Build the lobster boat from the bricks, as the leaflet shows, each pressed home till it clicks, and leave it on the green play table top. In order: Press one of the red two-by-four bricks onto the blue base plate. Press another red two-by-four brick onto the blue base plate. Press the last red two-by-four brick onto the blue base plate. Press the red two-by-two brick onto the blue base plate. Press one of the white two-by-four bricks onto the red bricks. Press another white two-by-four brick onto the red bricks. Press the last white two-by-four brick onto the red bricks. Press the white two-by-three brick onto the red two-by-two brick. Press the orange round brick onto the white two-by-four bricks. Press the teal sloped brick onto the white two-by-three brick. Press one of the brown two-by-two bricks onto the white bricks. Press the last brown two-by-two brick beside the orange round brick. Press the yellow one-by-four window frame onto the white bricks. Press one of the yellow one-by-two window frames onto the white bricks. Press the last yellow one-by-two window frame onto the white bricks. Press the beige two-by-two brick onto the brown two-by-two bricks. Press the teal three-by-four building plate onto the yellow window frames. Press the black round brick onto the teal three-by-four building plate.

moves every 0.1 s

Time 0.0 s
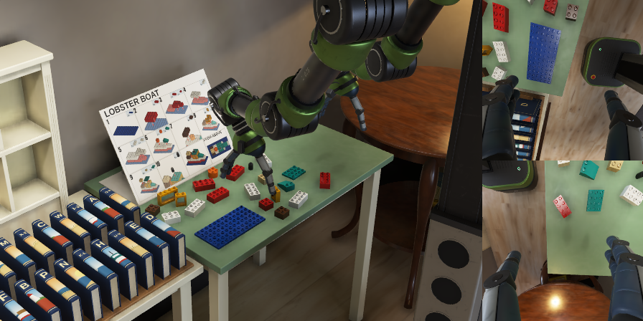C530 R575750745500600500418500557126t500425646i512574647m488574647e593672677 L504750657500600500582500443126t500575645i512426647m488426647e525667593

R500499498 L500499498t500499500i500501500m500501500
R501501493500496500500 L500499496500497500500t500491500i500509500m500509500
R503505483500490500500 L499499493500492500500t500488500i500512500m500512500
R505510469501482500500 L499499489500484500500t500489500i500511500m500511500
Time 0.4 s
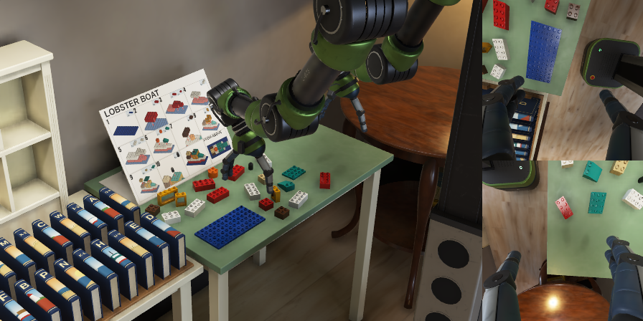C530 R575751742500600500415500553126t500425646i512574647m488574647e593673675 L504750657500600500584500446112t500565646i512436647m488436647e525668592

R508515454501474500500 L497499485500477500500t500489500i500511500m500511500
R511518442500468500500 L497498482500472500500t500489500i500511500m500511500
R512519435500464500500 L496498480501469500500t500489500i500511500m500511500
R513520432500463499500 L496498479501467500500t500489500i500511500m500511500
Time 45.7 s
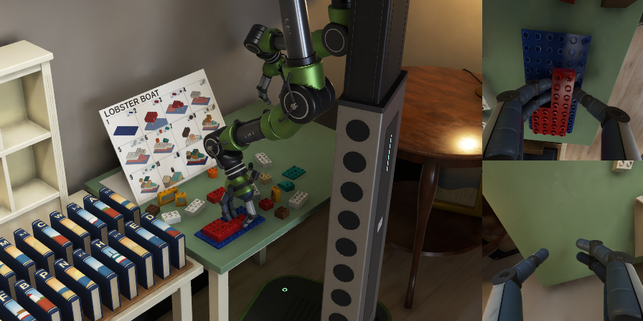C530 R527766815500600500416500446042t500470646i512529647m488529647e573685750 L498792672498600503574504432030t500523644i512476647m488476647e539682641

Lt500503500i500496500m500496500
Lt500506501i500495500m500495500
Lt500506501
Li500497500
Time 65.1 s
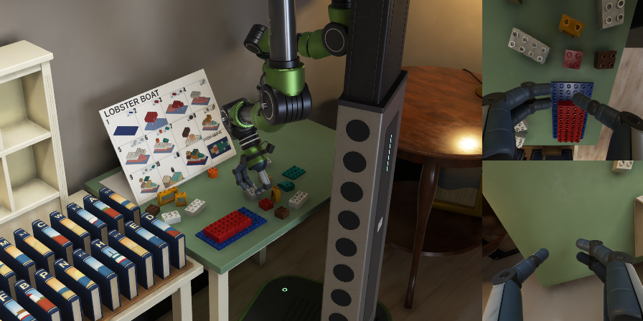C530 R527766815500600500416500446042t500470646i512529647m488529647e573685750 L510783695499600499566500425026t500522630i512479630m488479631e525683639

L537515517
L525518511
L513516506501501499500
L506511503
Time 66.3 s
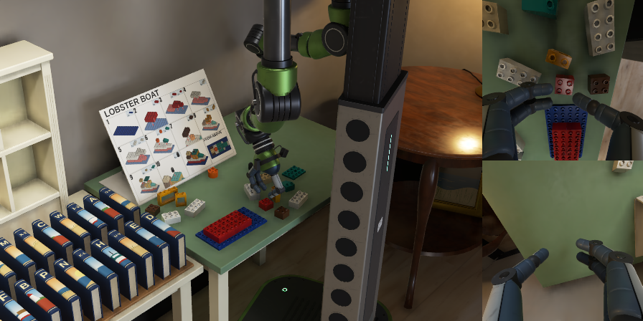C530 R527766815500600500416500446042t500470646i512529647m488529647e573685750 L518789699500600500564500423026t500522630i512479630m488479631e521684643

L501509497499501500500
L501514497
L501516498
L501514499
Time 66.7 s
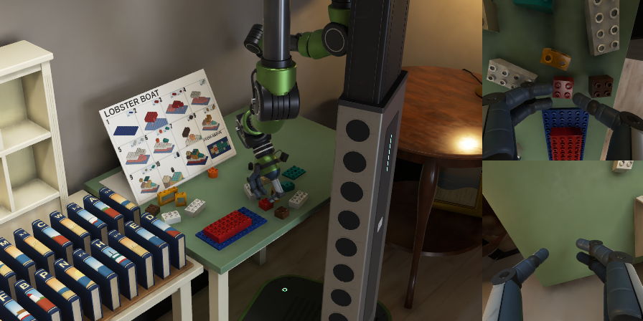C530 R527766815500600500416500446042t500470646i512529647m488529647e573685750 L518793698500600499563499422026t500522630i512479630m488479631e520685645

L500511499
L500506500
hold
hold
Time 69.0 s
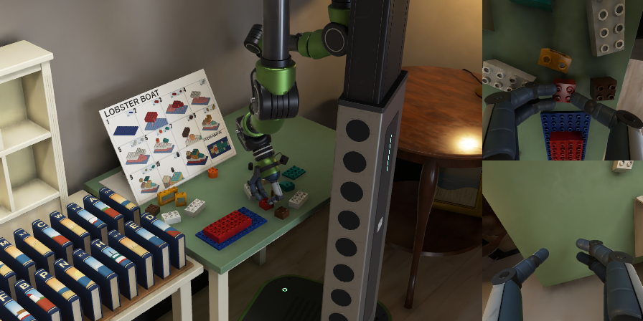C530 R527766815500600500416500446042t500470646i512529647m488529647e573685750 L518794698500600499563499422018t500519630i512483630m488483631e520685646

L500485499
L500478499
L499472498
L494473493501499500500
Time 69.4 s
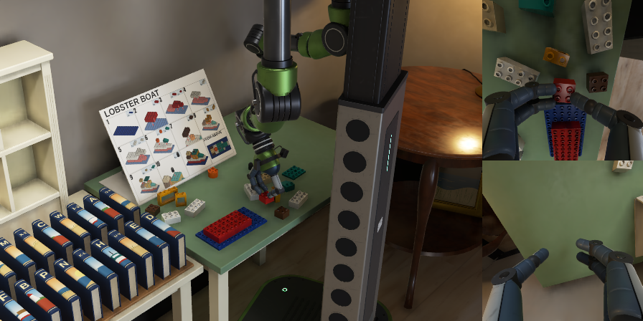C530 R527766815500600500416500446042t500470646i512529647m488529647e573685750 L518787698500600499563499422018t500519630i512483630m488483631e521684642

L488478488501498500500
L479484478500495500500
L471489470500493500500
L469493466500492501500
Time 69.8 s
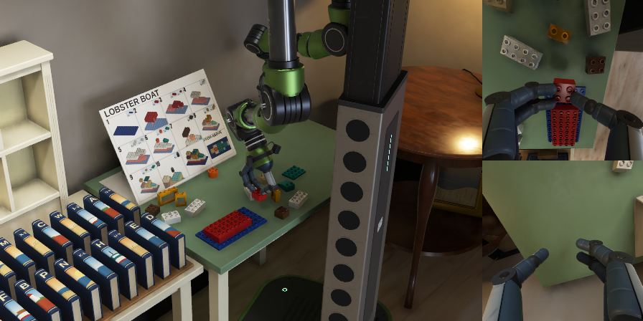C530 R527766815500600500416500446042t500470646i512529647m488529647e573685750 L511782692501600500567499426018t500519630i512483630m488483631e525683637

L472498467500493501500
L479506475500494501500
L487514483
L493514491
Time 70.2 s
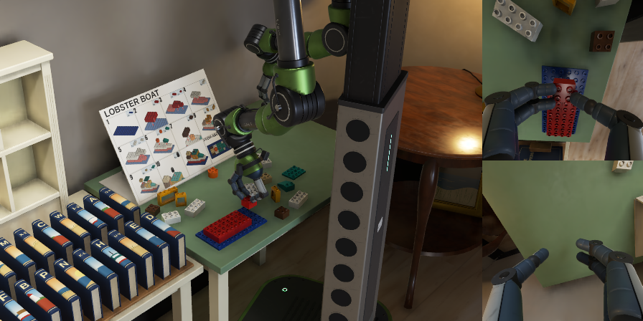C530 R527766815500600500416500446042t500470646i512529647m488529647e573685750 L505784684501600501571500430018t500518630i512483630m488483631e532682636

L497510496
hold
hold
hold
hold
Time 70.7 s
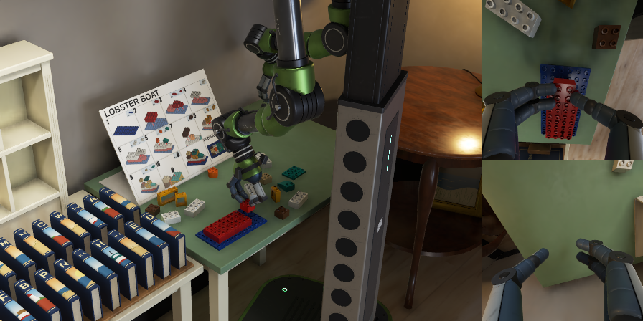C530 R527766815500600500416500446042t500470646i512529647m488529647e573685750 L504786683500600500572500430018t500518630i512483630m488483631e532682637

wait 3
L502501499499500500500
L503503499
L502508499i500505499m500505497
L501512499
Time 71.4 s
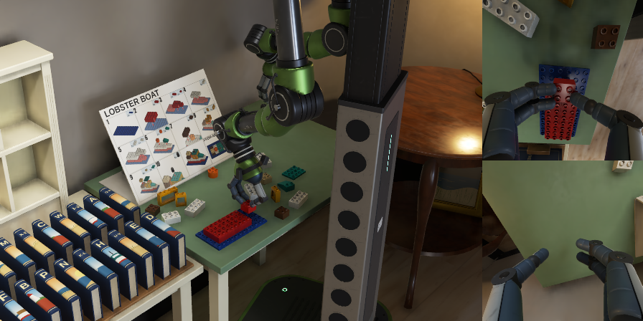C530 R527766815500600500416500446042t500470646i512529647m488529647e573685750 L505787683500600499571499430018t500518630i512483631m488483631e531682637

L500514499
L499513498
L499510498
hold
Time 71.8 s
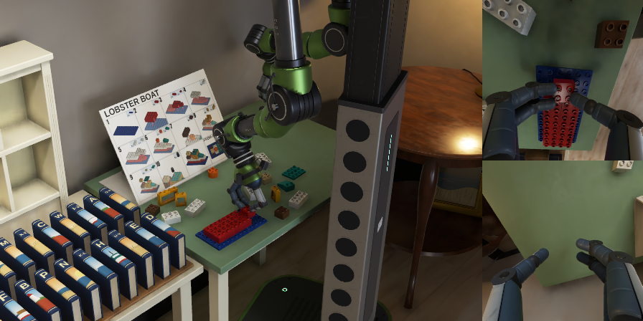C530 R527766815500600500416500446042t500470646i512529647m488529647e573685750 L504791683500600499572499430013t500515628i512485631m488485629e530683639

L500503499t500496498i500504498m500503499
Lt500498500i500503499
Lt500498500m500501501
Lt500498500i500502500m500501501
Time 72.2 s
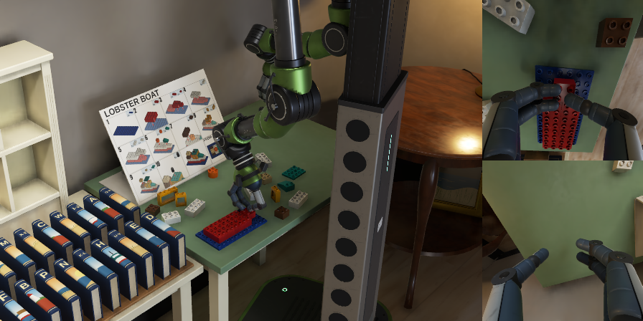C530 R527766815500600500416500446042t500470646i512529647m488529647e573685750 L504792683500600499572499430005t500511627i512490629m488488629e530683640

Lt500498500i500502500m500502500
Lt500498500i500502500m500502500
L500499500t500499500i500501500
L500496500t500504501i500497501m500497501
L500491500t500510503i500491502m500492502
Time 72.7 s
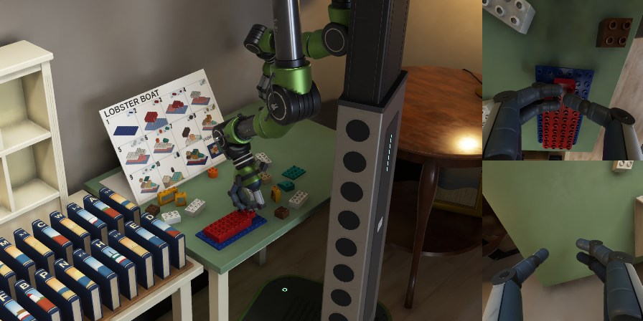C530 R527766815500600500416500446042t500470646i512529647m488529647e573685750 L504792683500600499571499430002t500510627i512491629m488490629e530683640

L501483499t500512503i500488502m500489502
L501479499t500509502
L501483499
hold
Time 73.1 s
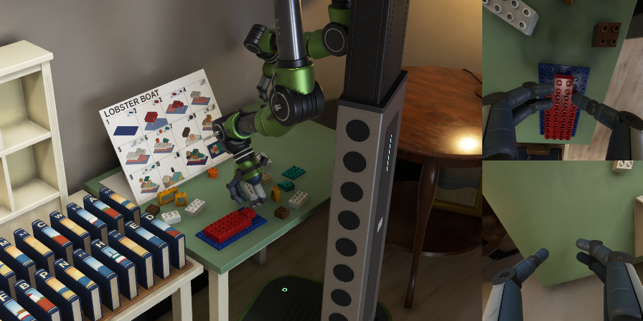C530 R527766815500600500416500446042t500470646i512529647m488529647e573685750 L504786683500600499571499430024t500521629i512480631m488480631e532682637

Lt500501500
hold
L500500500
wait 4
Rt500499500i500501500m500501500
Rt500491502i500509502m500509502
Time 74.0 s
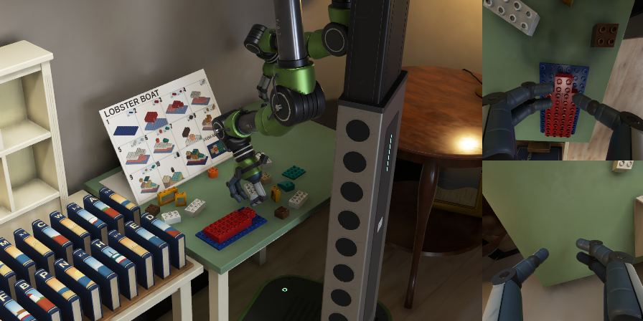C530 R527766815500600500416500446042t500470646i512529647m488529647e573685750 L504786683500600499572499430026t500522630i512479631m488479631e532682637

Rt500476504i500524504m500524504
Rt500464501i500535501m500535501
Rt500466498i500534498m500534498
Rt500477496i500524496m500524496
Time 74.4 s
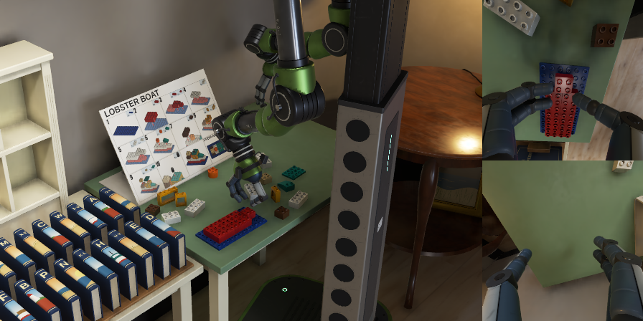C530 R527766815500600500416500446108t500436648i512562650m488562650e573685750 L504786683500600499572499430026t500522630i512479631m488479631e532682637

hold
hold
hold
R498502488500495500500t500506500i500495500m500495500 L500489499500501500500
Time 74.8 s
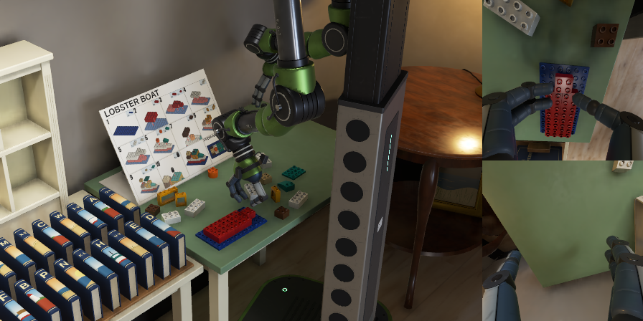C530 R527766815500600500416500446126t500426646i512573647m488574647e573685750 L504785683500600499571499430026t500522630i512479631m488479631e532682637

R494504475500490499500t500512500i500488500m500488500 L498478497501503500500
R490507457500483499500t500511500 L491467493502510500500
R487508444500478499500t500511499i500490499m500490499 L484462488503518501500
R485510435500474499500t500511499i500490499m500490499 L477461484504525502500
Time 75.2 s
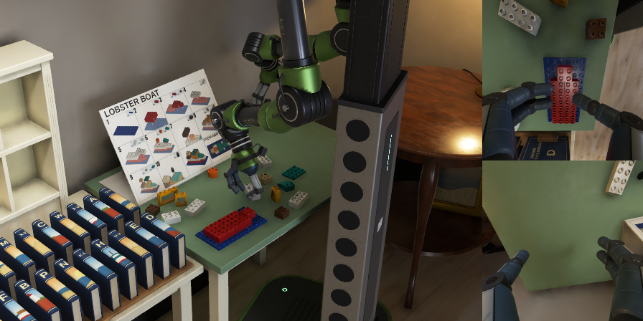C530 R524768802502600501426501432102t500440646i512559647m488559647e579684748 L501776681500600502563501422026t500522630i512479631m488479631e536681633

R484510430499472499500t500511500i500489500m500489500 L472462481504530502500
R484511428498470500500t500512500i500488500m500488500 L468460480502533503500
R485511427498470500500t500513496i500488497m500488497 L465457481500535503500
R485511427497469500500t500512492i500488493m500488493 L463454482498536502500
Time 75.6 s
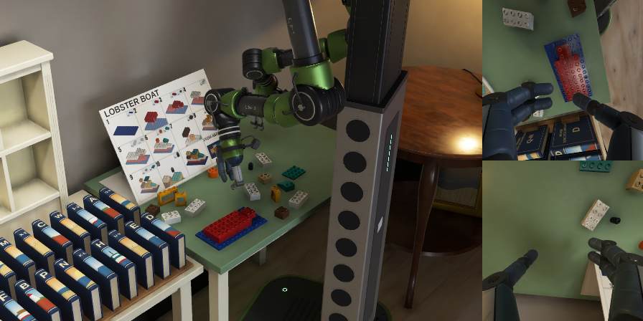C530 R519771780503600501451502413071t500456644i512544645m488544645e587683754 L491764675499600506533506406026t500522630i512479631m488479631e543678632

R485511426497469500500t500513485i500487487m500487487 L462451483497536501500
R485510426497469500500t500512488i500488487m500488487 L462447485495536500500
R485509425497470500500t500511492i500489491m500489491 L462444487495535499500
R486509425497470501500t500511497i500490496m500490496 L462444489496534500500
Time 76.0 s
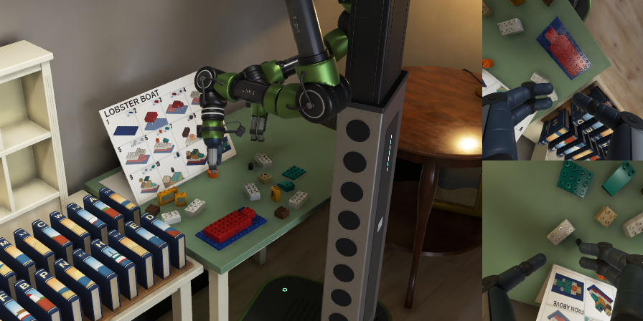C530 R514774758503600500481501402041t500470630i512529631m488529631e585683764 L480748671501600502496502400026t500522630i512479631m488479631e547678634

R487509424497470501500t500506499i500491499m500491499 L464446491497533501500
R487508424497471501500t500508497i500497498m500497498 L470452492498529502500
R488508424498471500500t500503500i500497500m500497500 L476461493499523502500
R489508424498471500500t500506497i500495498m500495498 L485474495499515502500
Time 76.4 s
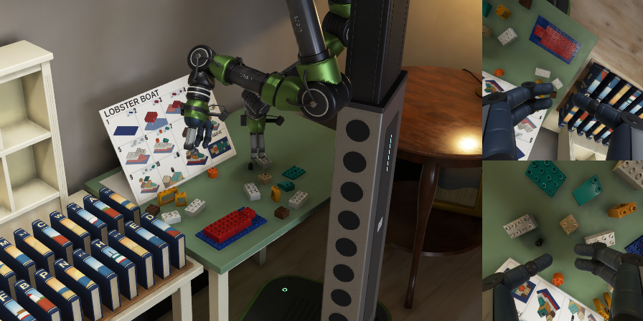C530 R510777735502600500512500401028t500478629i512523630m488523630e575685766 L470733668501600500467501406026t500522630i512479631m488479631e548678638

R489508424499471500500t500511494i500490496m500490496
R490508424499472501500t500501500i500499500m500499500
R490508424499472501500t500496503i500502502m500502502
R491507424499472501500
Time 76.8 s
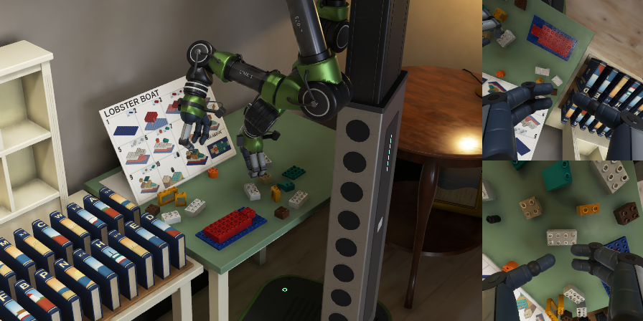C530 R507780712501600500541500409022t500480628i512520630m488520630e563686757 L469731668500600500462500407026t500522630i512479631m488479631e549678638

R491506424499472501500
R492507428499474501500
R493509434499476501500
R496513448499481500500
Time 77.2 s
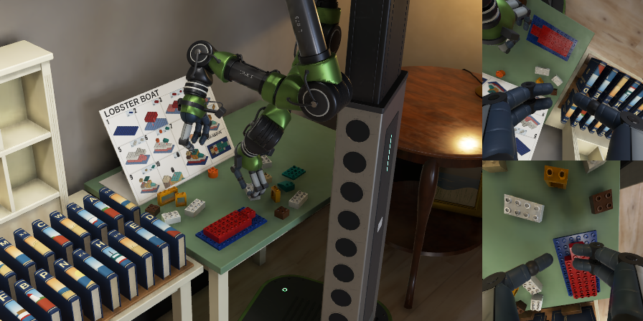C530 R504782690500600500565500424025t500478629i512521631m488521631e554684743 L469731668500600500462500407026t500522630i512479631m488479631e549678638

R497515463499486500500
R499513479
L501499501
hold
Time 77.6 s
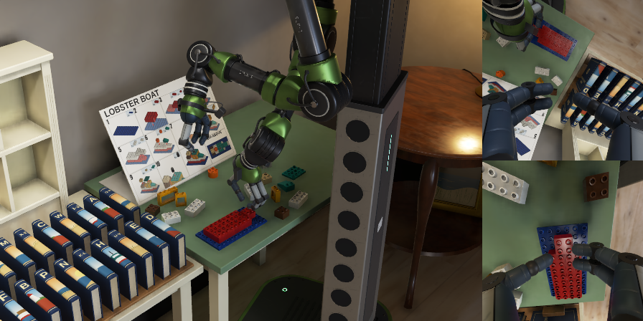C530 R504786683501600500571500430025t500478629i512521631m488521631e550681733 L469731667500600500462500407026t500522630i512479631m488479631e549678638

R501501499
hold
hold
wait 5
R500500502 L501499502
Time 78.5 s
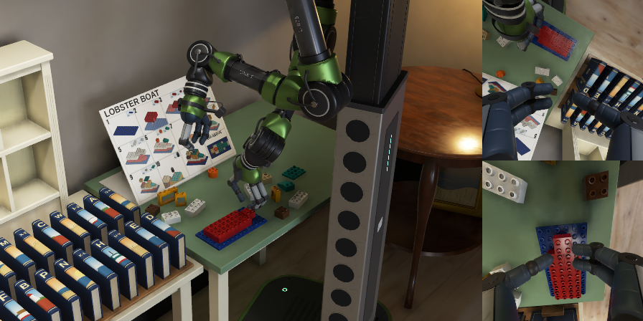C530 R504786682500600500571499430025t500478629i512521631m488521631e550681733 L469731668500600500462500407026t500522630i512479631m488479631e549678638

L501499503
hold
hold
hold
R502503501501500501500
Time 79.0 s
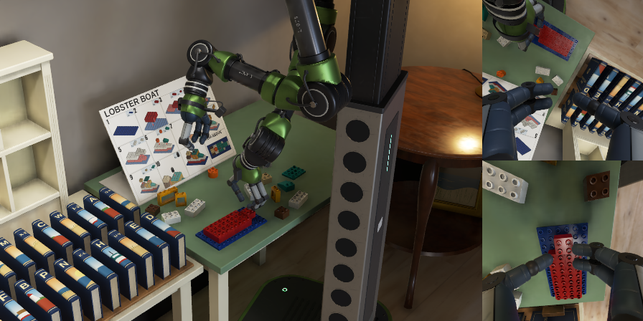C530 R504786683500600500571499430025t500478629i512521631m488521631e550681733 L469731668500600500462500407026t500522630i512479631m488479631e548678638

R504508501
R503513500
R503516500
R501514500
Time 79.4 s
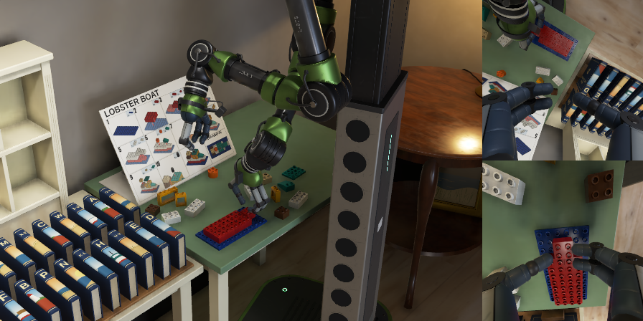C530 R504790683500600501571501430025t500478629i512521631m488521631e549680730 L469731668500600500462500407026t500522630i512479631m488479631e548678638

R501510500
hold
hold
R501501501
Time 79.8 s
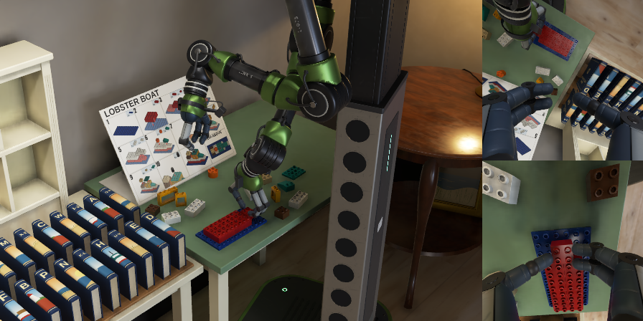C530 R505792683500600501571501430025t500478629i512521631m488521631e547679727 L469731668500600500462500407026t500522630i512479631m488479631e548678638

Rt500504500i500496500m500496500
Rt500505500i500495500m500495500
Rt500505500i500495500m500495500
Rt500505500i500495500m500499500
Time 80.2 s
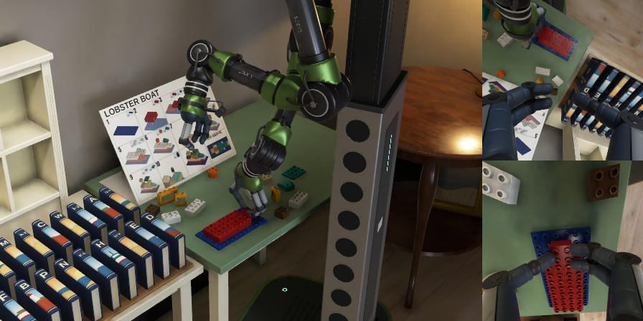C530 R505792683500600501571501430018t500482630i512517631m488517631e547679726 L469731668500600500462500407026t500522630i512479631m488479631e548678638

Rt500501499i500499499m500499499
Rt500503498i500498499m500498499
Rt500505496i500496497m500496498
Rt500506496
hold
Rt500507497
Rm500496499
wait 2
R501497501
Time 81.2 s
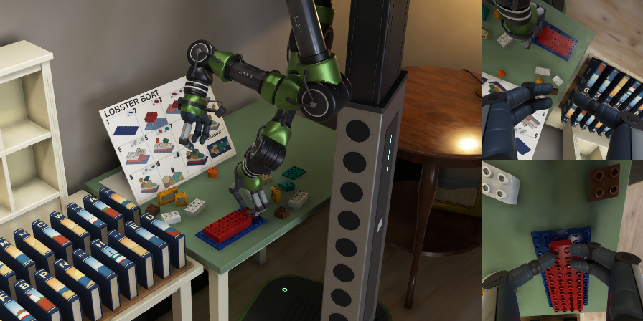C530 R505792683500600500571501430018t500482630i512517631m488517630e547679726 L469731668500600500462500407026t500522630i512479631m488479631e548678638

R501494501
R500489501
R500485501
R500479500
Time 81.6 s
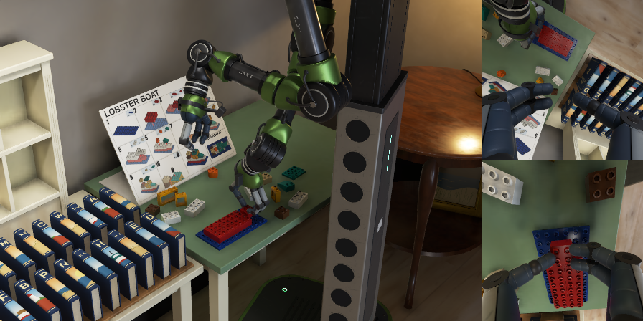C530 R504790683500600500571501430018t500482630i512517631m488517631e549680729 L469731668500600500462500407026t500522630i512479631m488479631e548678638

R501475501
R501475501
R501479503
R500486502
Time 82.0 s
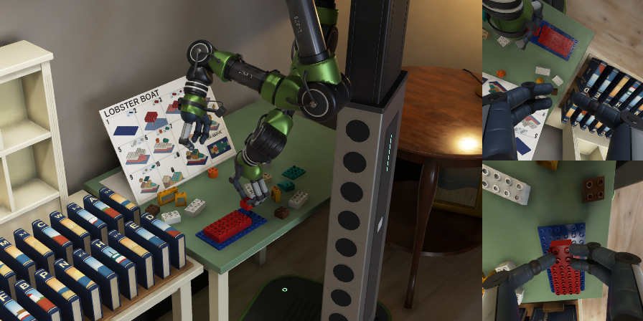C530 R505783683500600500571501430018t500482630i512517631m488517631e552682735 L469731668500600500462500407026t500522630i512479631m488479631e548678638

R500492502
hold
hold
hold
hold
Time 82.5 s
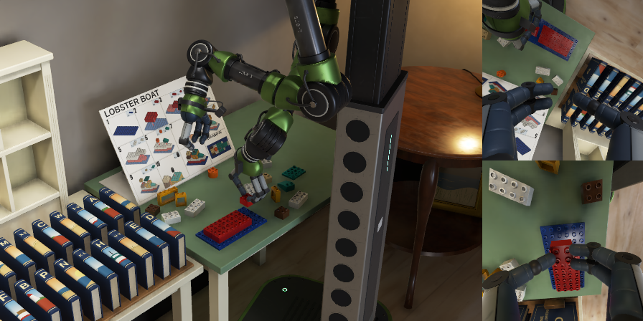C530 R504781683500600500571501430018t500482630i512517631m488517631e553683737 L469731668500600500462500407026t500522630i512479631m488479631e548678638

R501502501 L501501500
R501507501e500508501 L501507500e500508501
R501514500499500500500e500515501 L501513500e500514501
R501516500e501518502 L501516501e500518501
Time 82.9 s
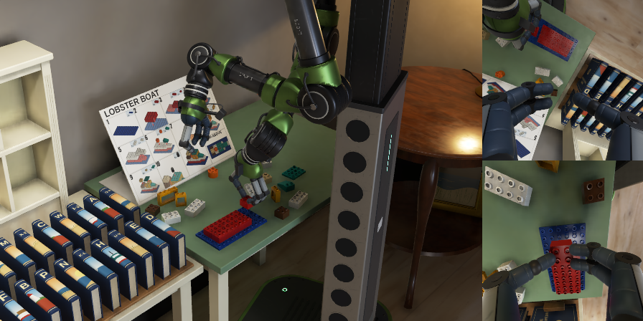C530 R505783683500600500571500430018t500482630i512517631m488517631e552684737 L469733668500600500462500407026t500522630i512479631m488479631e548680638

R501512500e500514501 L500512501e500514501
hold
hold
R500501501
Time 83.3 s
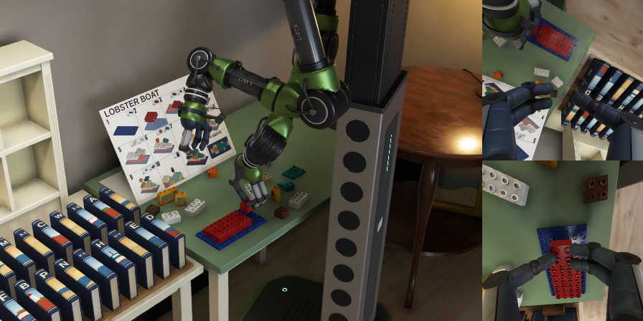C530 R505786683500600500571500430018t500482630i512517631m488517631e553688737 L469736668500600500462500407026t500522630i512479631m488479631e548683638

hold
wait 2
R502501501499500500500
R503503501497499501500
R504509502
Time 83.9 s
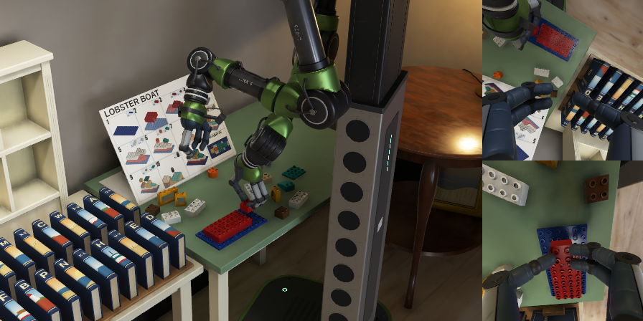C530 R505786683500600499571499430018t500482630i512517631m488517631e553688738 L469736668500600500462500407026t500522630i512479631m488479631e548683638

R503513501
R501515500
R499513499
R499509499
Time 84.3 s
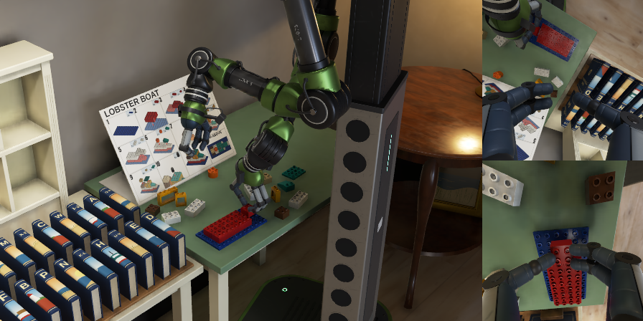C530 R505790683499600497572499431018t500482630i512517631m488517631e552687736 L469736668500600500462500407026t500522630i512479631m488479631e548683638

R499506500
hold
hold
hold
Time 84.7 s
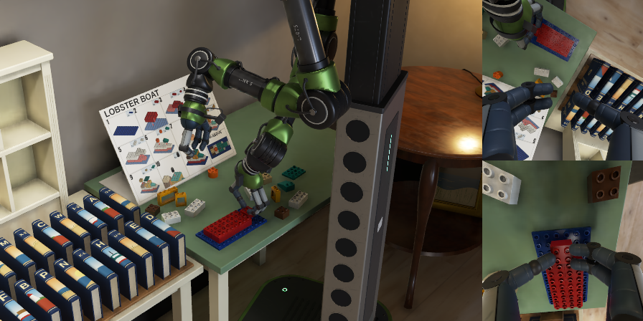C530 R505792683499600497572499431018t500482630i512517631m488517631e552687735 L469736668500600500462500407026t500522630i512479631m488479631e548683638

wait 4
R501500500
R501500499499501501500
hold
hold
R501501500
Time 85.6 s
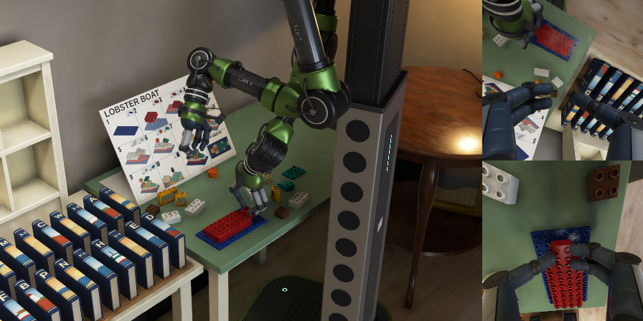C530 R505792683498600496572499430018t500482630i512517631m488517631e552687735 L469736668500600500462500407026t500522630i512479631m488479631e548683638

R501502500
R501504501
R501505501
hold
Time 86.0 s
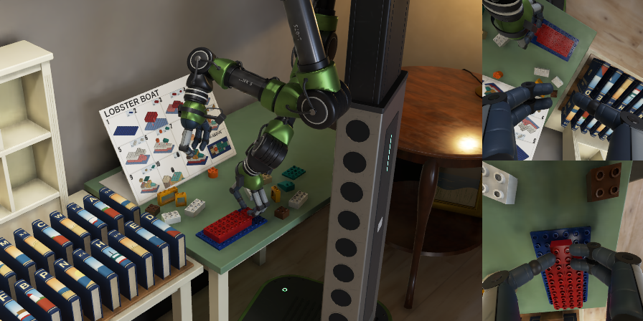C530 R505793683498600496571499430018t500482630i512517630m488517631e551687735 L469736668500600500462500407026t500522630i512479631m488479631e548683638

R501504501
hold
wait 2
R501501501
R501499501t500505497i500497499m500497499
